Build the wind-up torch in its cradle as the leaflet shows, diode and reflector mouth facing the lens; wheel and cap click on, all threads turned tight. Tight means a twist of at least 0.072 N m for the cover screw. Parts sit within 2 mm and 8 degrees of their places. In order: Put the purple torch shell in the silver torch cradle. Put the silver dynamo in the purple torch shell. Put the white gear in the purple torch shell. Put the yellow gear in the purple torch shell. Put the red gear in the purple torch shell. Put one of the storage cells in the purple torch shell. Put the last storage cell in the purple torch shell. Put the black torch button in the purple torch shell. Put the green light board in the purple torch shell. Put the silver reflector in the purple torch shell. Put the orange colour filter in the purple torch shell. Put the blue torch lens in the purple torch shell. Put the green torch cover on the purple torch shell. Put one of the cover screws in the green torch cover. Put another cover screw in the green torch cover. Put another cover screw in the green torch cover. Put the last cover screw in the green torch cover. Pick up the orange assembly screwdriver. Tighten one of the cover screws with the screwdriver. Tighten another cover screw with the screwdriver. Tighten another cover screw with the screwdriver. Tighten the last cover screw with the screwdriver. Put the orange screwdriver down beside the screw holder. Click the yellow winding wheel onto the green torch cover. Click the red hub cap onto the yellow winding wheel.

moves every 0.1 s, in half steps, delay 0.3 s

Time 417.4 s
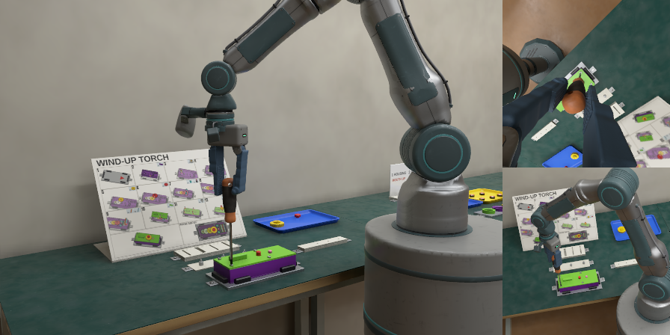C508 R483555531500600500411500546032e562438529

R504500501
hold
R506490499
R503482497500490500500
R503482489500448500500
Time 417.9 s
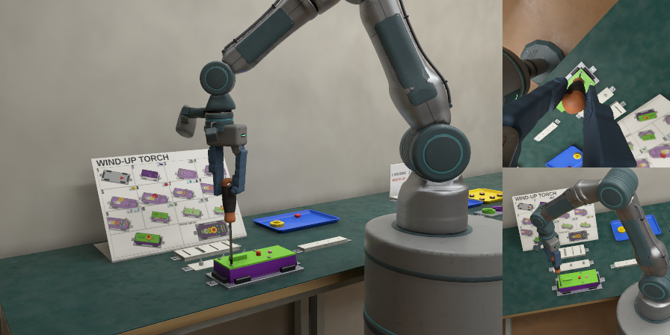C508 R483555531500600500411500546032e562438529

R505490480500404500500
R509498477500380500500
R514498480500376500500
R517498486500374500500
R520496489498374500500
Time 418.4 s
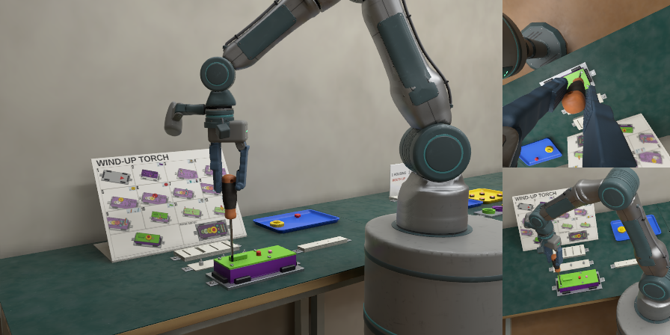C508 R484553529501600500400501503032e563437529

R521498493498374500500
R524498496500374500500
R523498501500374500500
R522496505500374498500
R519498512500374498500
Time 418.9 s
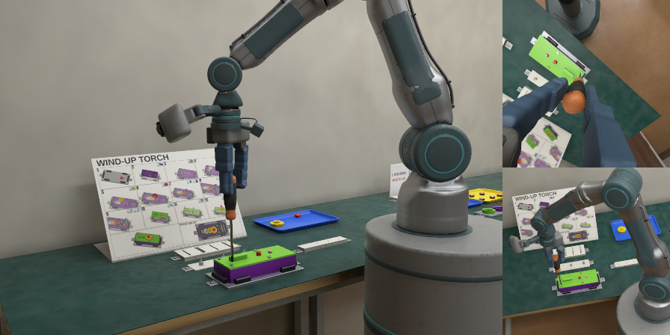C508 R487554526500600500453500412032e566436528

R518498514500374500500
R514498517502374500500
R511496520502374500500
R505498521502374500500
R501498520502374500500
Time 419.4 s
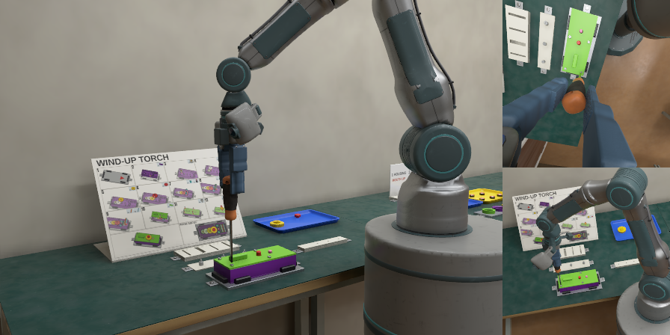C508 R492554528500600499559500419032e570435528

R496498519502374500500
R494498518502372500500
R489498515502372500500
R486498510502374501500
R485498506502374501500
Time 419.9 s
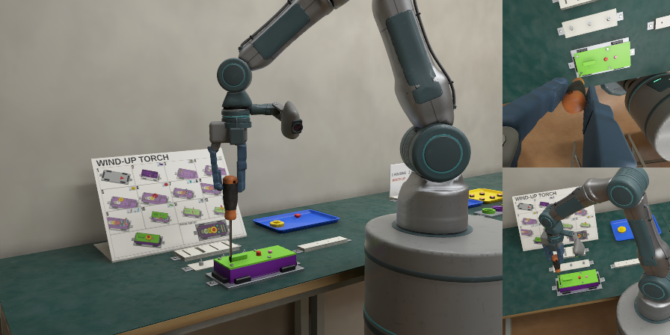C508 R492554533500600499598500517032e570435530

R486498503502382501500
R494496501502424501500
R500496500500470502500
hold
R504498501500498500500
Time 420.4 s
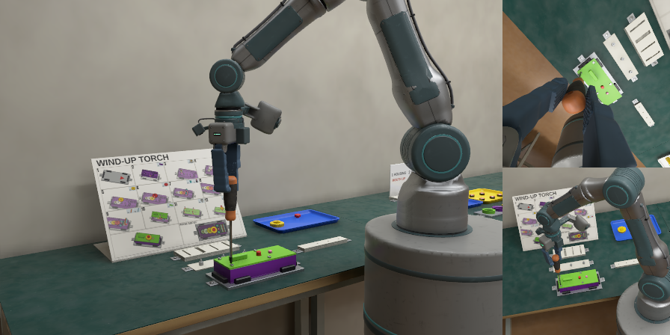C508 R488554535500600500532500595032e567436530

hold
hold
R502500500498502500500
R502504500498506500500
R504506499500512500500
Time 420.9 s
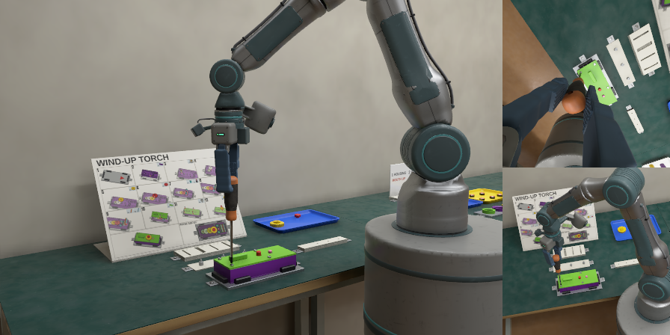C508 R488554535500600500526500597032e566436530

R508504498500526500500
R515502494498564500500
R522502490498600500500
R523500486498620500500
R519502483496624501500
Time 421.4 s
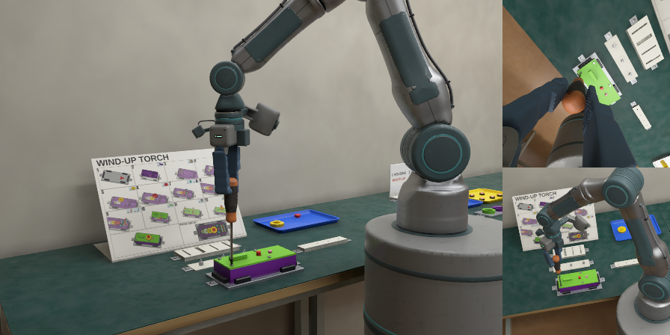C508 R488555535500600500539500592032e566436530

R512502481496624501500
R507502480496624501500
R503502479494624501500
R499502480495624503500
R495502481497624503500
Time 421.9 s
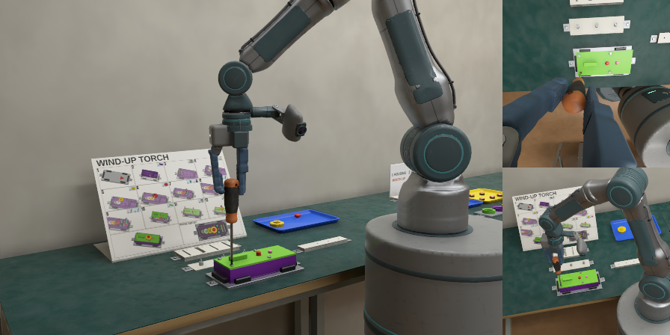C508 R492555532500600502599500512032e569435529

R491502482499624502500
R488502484499624504500
R485502489499624504500
R482502494499624504500
R481502498499624504500
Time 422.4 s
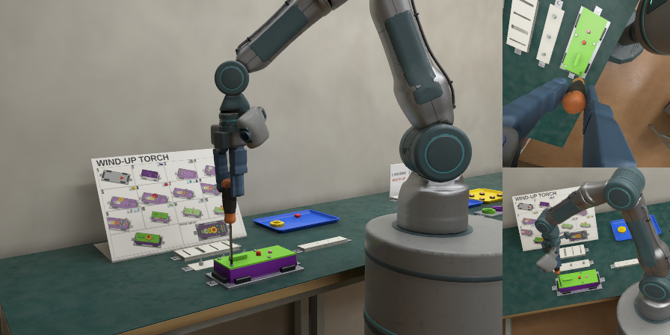C508 R491555527501600501556500417032e568435528

R482502502501624504500
R483502506500624502500
R486502510500624502500
R489502513502624501500
R494502516502626501500
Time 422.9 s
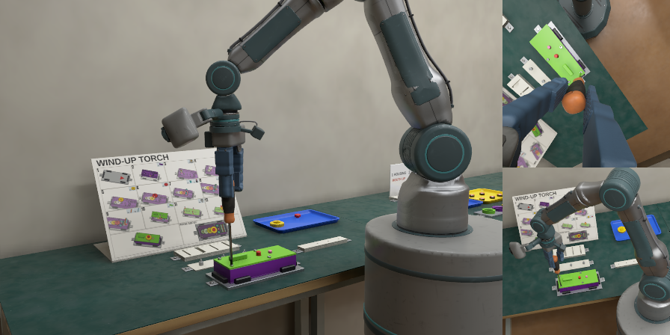C508 R486555526501600500452500412032e564437528

R496502519502626501500
R500502518500626500500
R504496493500454500500
hold
hold
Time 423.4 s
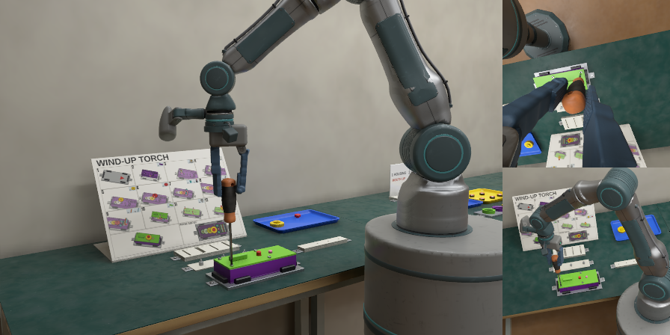C508 R483555530500600499400500503032e562438529

hold
hold
R503498505499520502500
R503500505500538502500
R502502508500548502500
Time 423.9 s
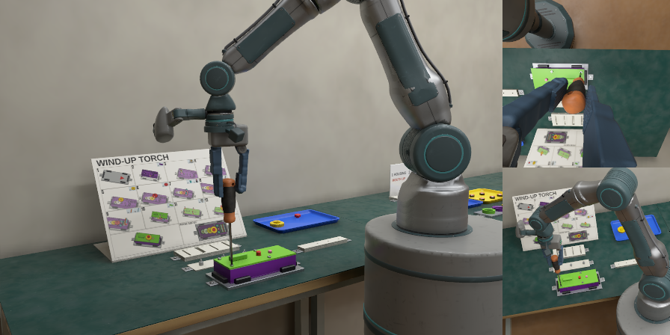C508 R483555528501600500404501472032e562438528

R501502506500544502500
R501502504500530502500
hold
hold
hold
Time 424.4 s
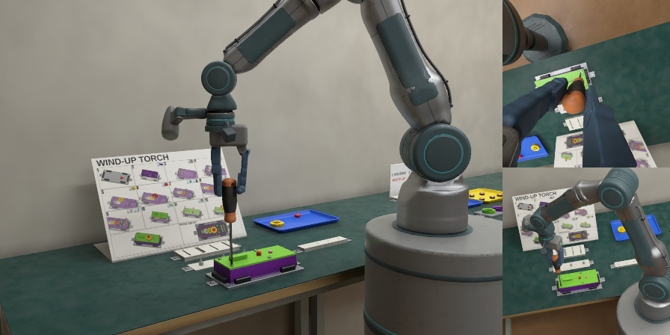C508 R483555530500600499400500503032e562438529

hold
hold
hold
hold
hold
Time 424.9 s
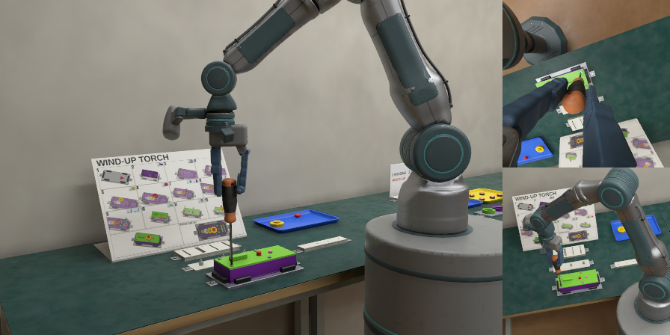C508 R483555530500600499400500505032e562438529

hold
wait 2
R503500497500488502505
R505498497500478502500
R505496497500482500500
R504492499500492500500
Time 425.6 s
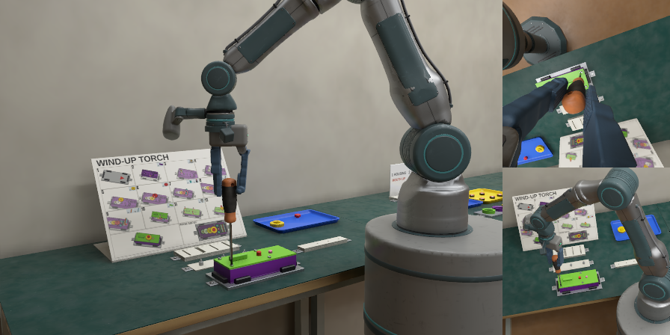C508 R483555530500600499400500505032e562438529

R502482500
R507472502500502500500
R531470517495508497500
R556476538490514492500
R582486556487518489500
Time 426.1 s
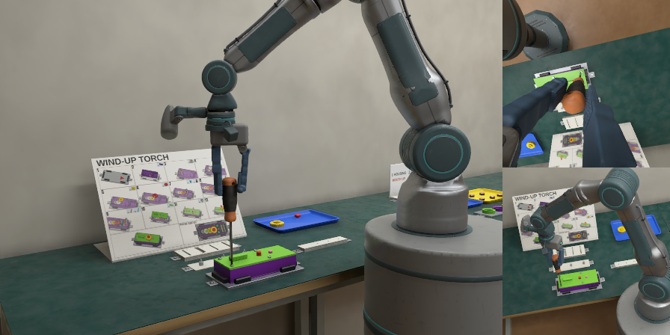C508 R484554529500600499400500494032e563437529

R592492564485522489500
R596498565484524492500
R596502565482524494500
R594506566482524494500
R595508568483524496500
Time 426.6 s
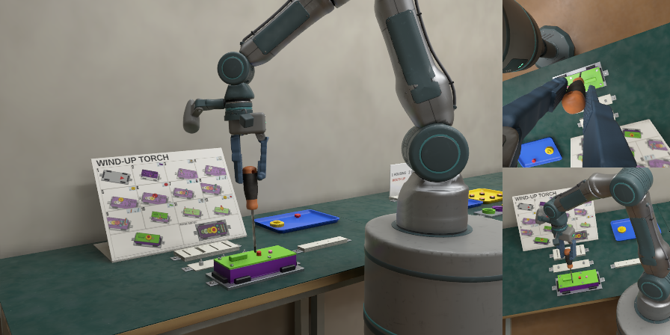C508 R498550539505599490400505507032e573434533

R593510568484526500500
R594510566482526502500
R592512566483526504500
R592514566485526506500
R590518567485526508500
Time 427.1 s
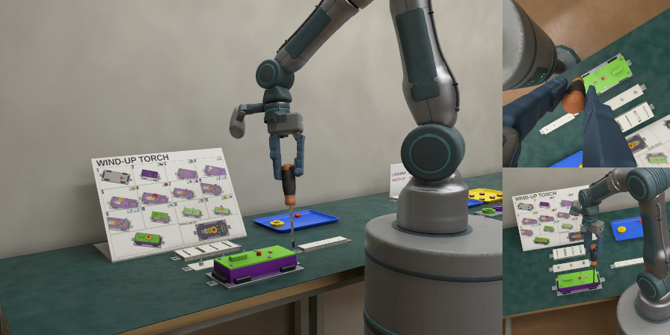C508 R521552556503596472404511527032e585432538

R590522565485528508500
R588526567486528510500
R586528568488528511500
R586534566491530514500
R581542561493530514500
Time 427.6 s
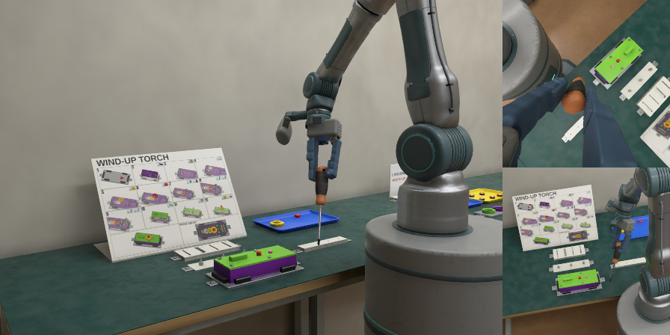C508 R543556573487590459413510548032e590432544

R566552550495528514500
R548560538497524511500
R528560520499514506500
R517556512500506500500
R521554520502504491500
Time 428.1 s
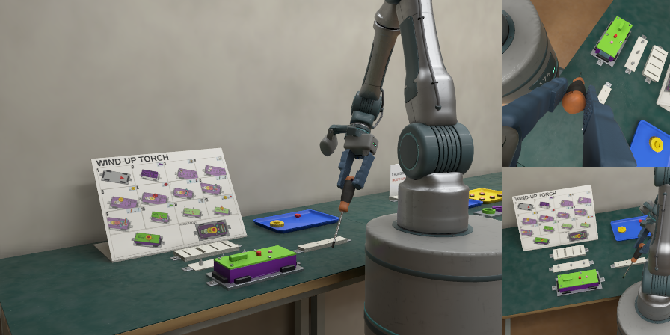C508 R562565589464583457427504568032e596436561

R535558535501506485500
R540566540500504482500
R540572536499502480500
R534576529499498480500
R528578524502496481500
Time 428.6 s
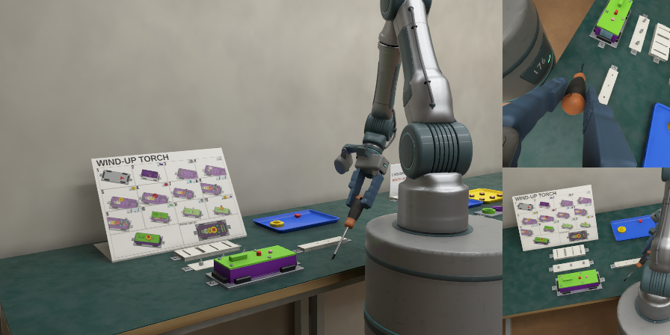C508 R570580596461583459433506574033e598443578

R521580518504492485500
R515576513505490488500
R507548504506494492500
hold
R500498498
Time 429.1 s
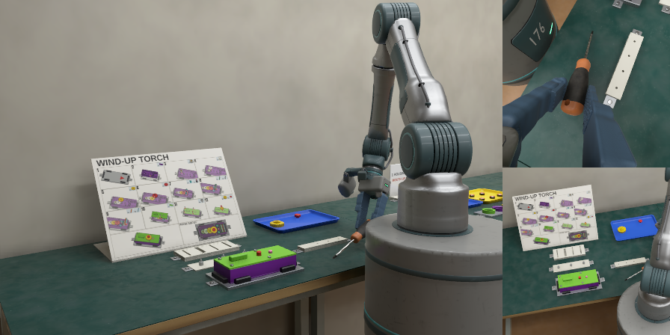C508 R578600604475587457433517573033e597456596

R500498498502500500500
R500500498500500500536
hold
hold
hold
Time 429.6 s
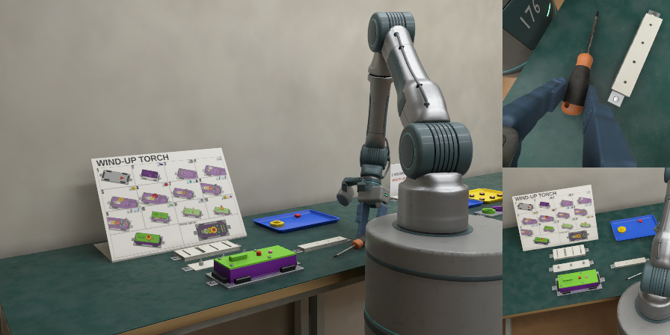C508 R579606604479588458432517571032e596460600

hold
hold
hold
R498498500
R496494501
